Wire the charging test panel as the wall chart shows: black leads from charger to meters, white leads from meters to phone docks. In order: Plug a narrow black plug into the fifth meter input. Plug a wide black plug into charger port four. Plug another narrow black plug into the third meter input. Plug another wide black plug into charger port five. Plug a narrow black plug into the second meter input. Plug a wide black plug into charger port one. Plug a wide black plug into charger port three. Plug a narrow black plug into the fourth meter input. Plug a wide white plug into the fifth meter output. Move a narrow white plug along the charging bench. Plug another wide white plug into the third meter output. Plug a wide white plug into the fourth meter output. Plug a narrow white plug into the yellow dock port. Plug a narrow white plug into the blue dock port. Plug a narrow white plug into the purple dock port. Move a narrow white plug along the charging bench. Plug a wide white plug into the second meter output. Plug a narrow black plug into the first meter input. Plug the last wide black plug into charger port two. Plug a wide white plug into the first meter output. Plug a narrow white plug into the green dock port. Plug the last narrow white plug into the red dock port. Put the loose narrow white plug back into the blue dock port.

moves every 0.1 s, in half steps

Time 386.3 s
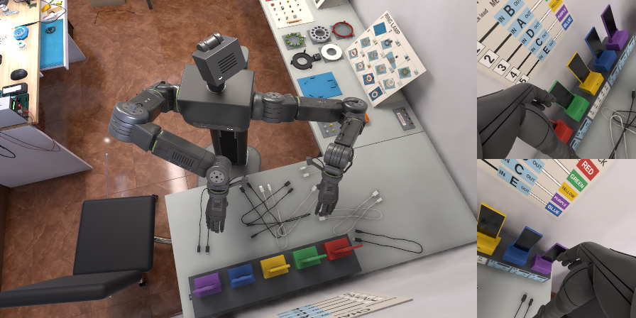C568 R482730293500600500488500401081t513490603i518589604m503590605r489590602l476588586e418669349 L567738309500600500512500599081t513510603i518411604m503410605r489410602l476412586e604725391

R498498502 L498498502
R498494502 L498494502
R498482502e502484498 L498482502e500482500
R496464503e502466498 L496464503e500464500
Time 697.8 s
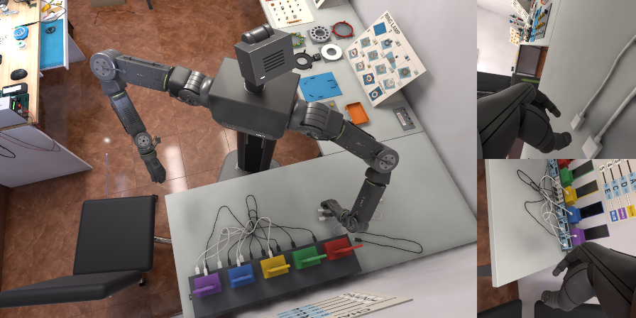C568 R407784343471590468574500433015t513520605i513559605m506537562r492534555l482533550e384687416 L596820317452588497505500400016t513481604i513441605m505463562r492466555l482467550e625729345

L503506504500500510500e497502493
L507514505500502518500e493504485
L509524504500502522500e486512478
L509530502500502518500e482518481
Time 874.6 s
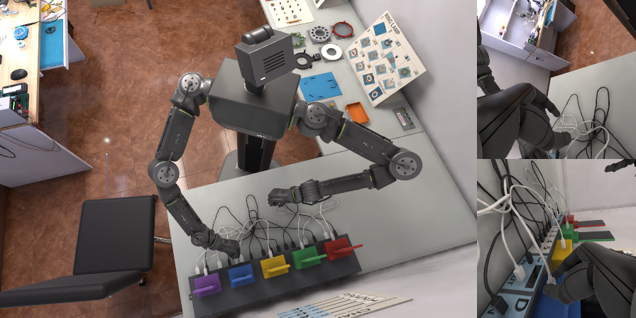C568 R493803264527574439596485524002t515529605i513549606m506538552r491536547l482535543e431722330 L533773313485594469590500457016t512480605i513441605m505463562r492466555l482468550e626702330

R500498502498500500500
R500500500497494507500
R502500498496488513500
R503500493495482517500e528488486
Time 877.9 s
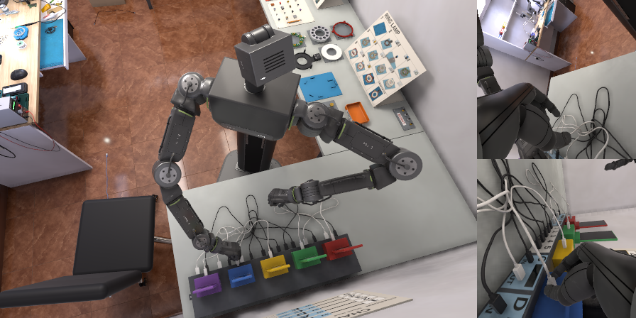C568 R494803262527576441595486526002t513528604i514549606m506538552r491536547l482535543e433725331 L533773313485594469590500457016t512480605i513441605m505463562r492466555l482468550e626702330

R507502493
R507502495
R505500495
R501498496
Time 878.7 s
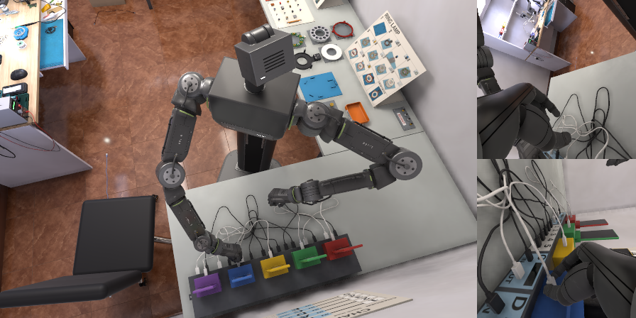C568 R495804260527576441595486527002t514528604i515548606m506538552r491536547l482535543e436727330 L533773313485594469590500457016t512480605i513441605m505463562r492466555l482468550e626702330

R498496498t503532485i506468481
Rt503533483i506467479
Rr500500499
R499496496498498500500l500500499
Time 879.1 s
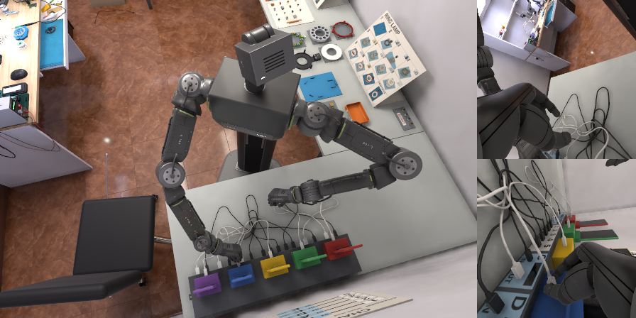C568 R495803260527576442595486527001t515529604i514548606m506538553r492536548l482535544e435726330 L533773313485594469590500457016t512480605i513441605m505463562r492466555l482468550e626702330

Rt502532483
R499498494498498502500
R498498492498498502500
R500498488498496502500
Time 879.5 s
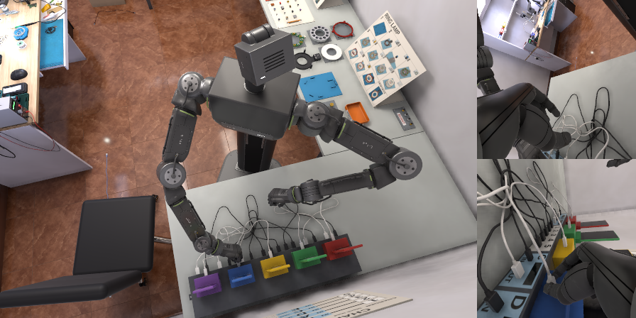C568 R495803260528576442595487528001t515530604i514548606m506538553r492536547l481535543e436726330 L533773314485594469590500457016t512480605i513441605m505463562r492466555l482468550e626702330

R500496488496496503500
R499496486497496505500
R499496484497496505500
R499498482497496505500
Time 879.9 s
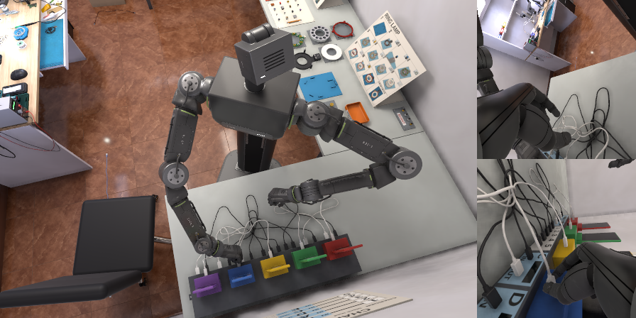C568 R495803259528576442594489532001t516530604i514549606m506538553r492536547l481535543e439726329 L533773314485594469590500457016t512480605i513441605m505463562r492466555l482468550e626702330

R499498484t499531484i507466479m500500499r500501500
R499498486
hold
R500498488498500500500t501532482
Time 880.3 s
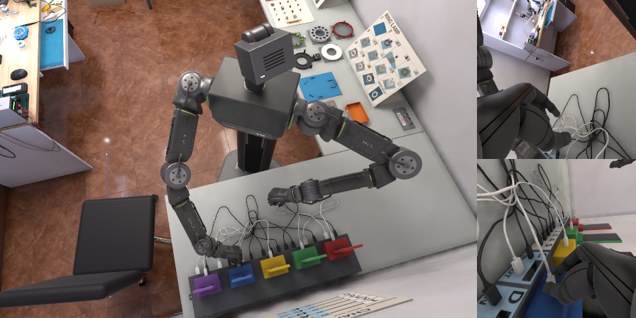C568 R495803258528576442594490533000t516530604i514549606m506538552r492536547l481535543e440726329 L533773314485594469590499457016t512480605i513441605m505463562r492466555l482468550e626702330

hold
hold
R499498494
R498498500
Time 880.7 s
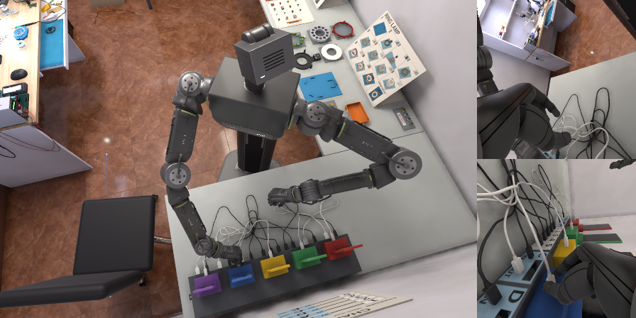C568 R495803258528576442594491533000t517531604i514549606m506538552r492536547l481535543e440726329 L533773314485594469590500457016t512480605i513441605m505463562r492466555l482468550e626702330

R499498506
R498498509
R498498509
hold
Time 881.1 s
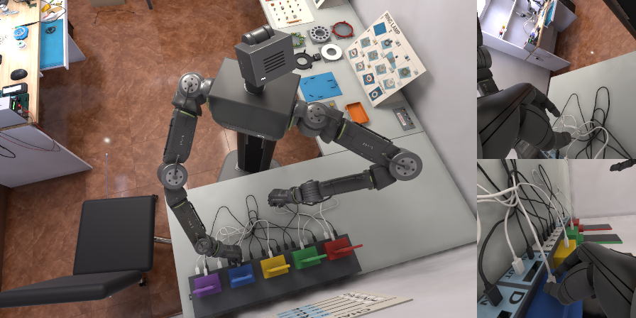C568 R495803259528576441594491533000t516530604i513549606m506538552r492536547l481535543e438725329 L533773313485594469590500457016t512480605i513441605m505463562r492466555l482468550e626702330

R499496506 L499498504
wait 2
Rt502529485i506469482
Rt501514495i503485494
Rt500499500i500501500
hold
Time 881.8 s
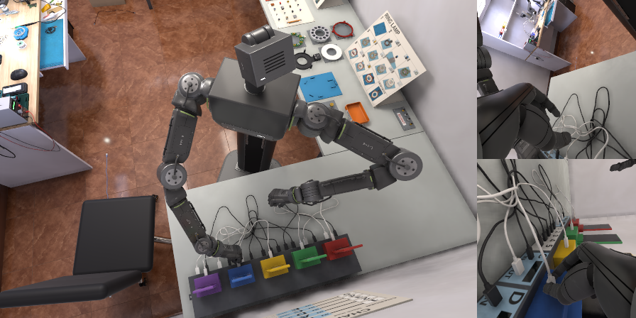C568 R495803259528576441594491533002t516529604i514550606m506538552r492536547l481535543e437725329 L533773313485594469590500457016t512480605i513441605m505463562r492466555l482468550e626702330

Rt500499500i499501500
Rt500499500i499501500
Rt500497499i499503499
Rt499491500i500510499m500499504r500499504l500499503
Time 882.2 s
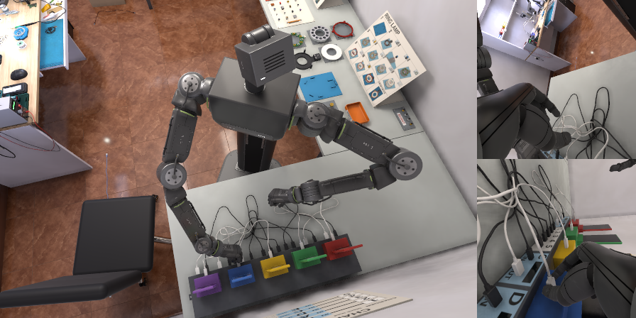C568 R495803259528576441594491533006t515526604i513552606m506538552r492536547l481535543e437725329 L533773313485594469590500457016t512480605i513441605m505463562r492466555l482468550e626702330

Rt498492500i500508499m500499503r500499503
Rt498495500i500505500m500499507r500498506l501498505
Rr500500503l501499502
Rt499500500m500500505r500501503l501498503
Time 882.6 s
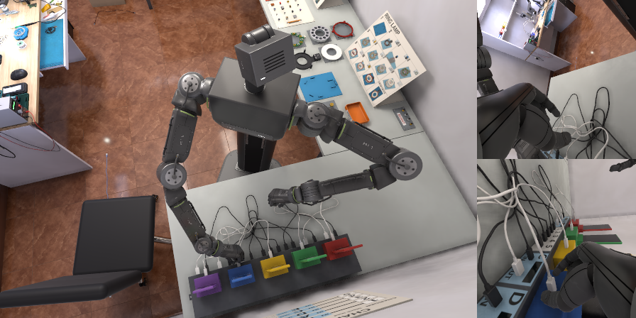C568 R495803259528576441594491533016t513520604i513559605m506536559r492535552l482533547e437725329 L533773313485594469590500457016t512480605i513441605m505463562r492466555l482468550e626702330

Rm499500504r500500502
Rm500500502l500499502
Rm500500502
R494484511r500499501
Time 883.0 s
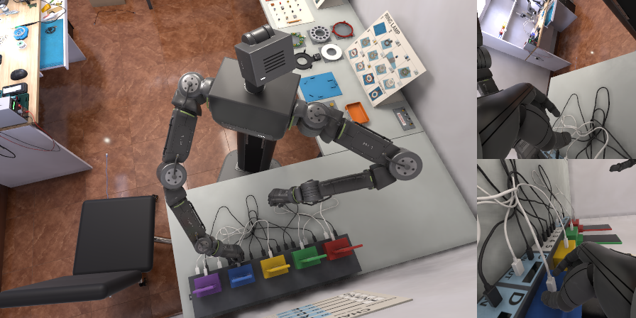C568 R495803259528576441594491533016t513519604i513559605m506536562r492535554l482532549e437725329 L533773313485594469590500457016t512480605i513441605m505463562r492466555l482468550e626702330

R490464520l500501501
R482446532
R479438541500500500500r500500501
R468442555
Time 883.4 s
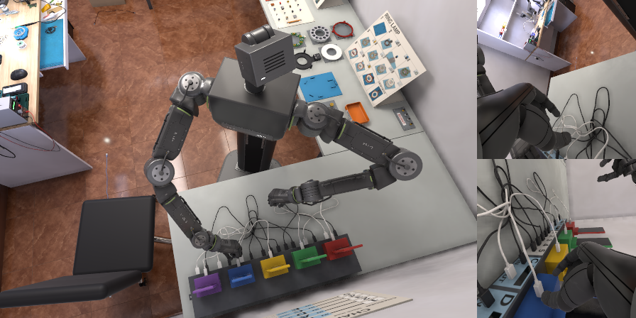C568 R493796263527576441594491532016t513519604i513559605m506536563r492534555l482533550e428718330 L533773313485594469590500457016t512480605i513441605m505463562r492466555l482468550e626702330

R455448570500502502500
R440458587
R429466597499504504500
R425472604499504504500
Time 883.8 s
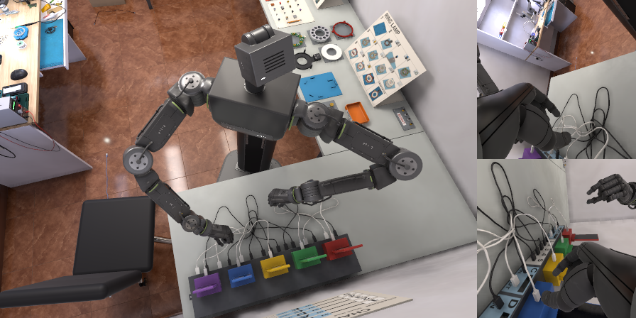C568 R482788278525576440595493530016t513519604i513559605m506536563r492534555l482533550e412709337 L533773313485594469590500457016t512480605i513441605m505463562r492466555l482468550e626702330

R423476605499504504500
R422476603499504504500
R423476605501504504500
R422476603501504504500
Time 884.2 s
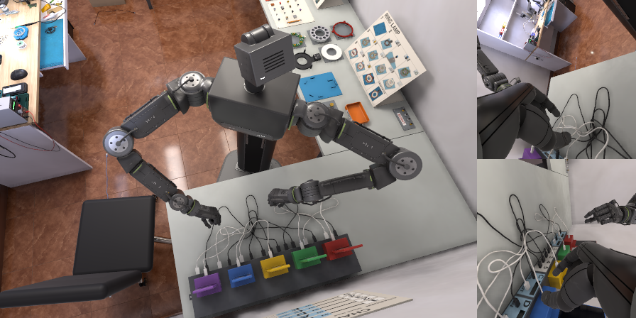C568 R469783296521576439596496528016t513519604i513559605m506536563r492534555l482533550e397703350 L533773313485594469590500457016t512480605i513441605m505463562r492466555l482468550e626702330

R423476605501504504500
R424478600499504504500
R427478598499504504500
R440482581
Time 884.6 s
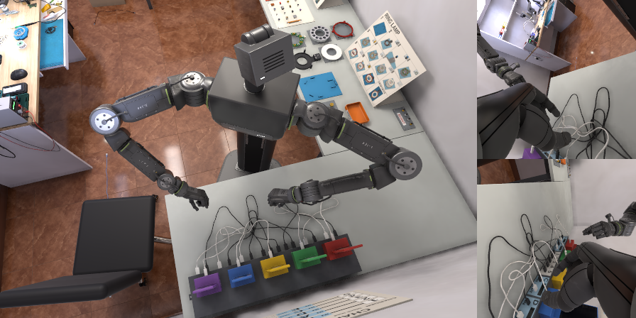C568 R456779313517576437597499525016t513519604i513559605m506536563r492534555l482533550e387697368 L533773313485594469590500457016t512480605i513441605m505463562r492466555l482468550e626702330

R455486562501502504500
R473492538
hold
hold
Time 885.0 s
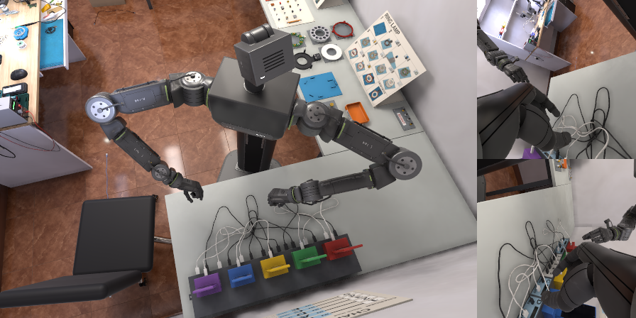C568 R452778319516576437597500524016t513519604i513559605m506536563r492534555l482533550e384693377 L533773313485594469590500457016t512480605i513441605m505463562r492466555l482468550e626702330

hold
hold
hold
hold
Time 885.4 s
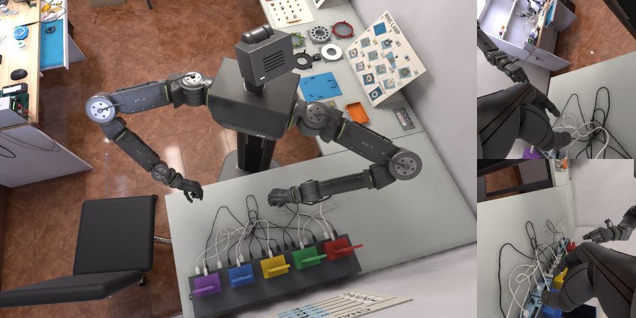C568 R451778319516577438597500524016t513519604i513559605m506536563r492534555l482533550e384693377 L533773313485594469590500457016t512480605i513441605m505463562r492466555l482468550e626702330

hold
hold
hold
hold
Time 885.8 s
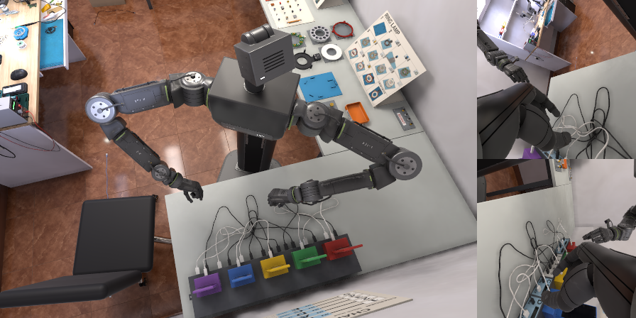C568 R451778319516577438597500524016t513519604i513559605m506536563r492534555l482533550e384693376 L533773313485594469590500457016t512480605i513441605m505463562r492466555l482468550e626702330

done
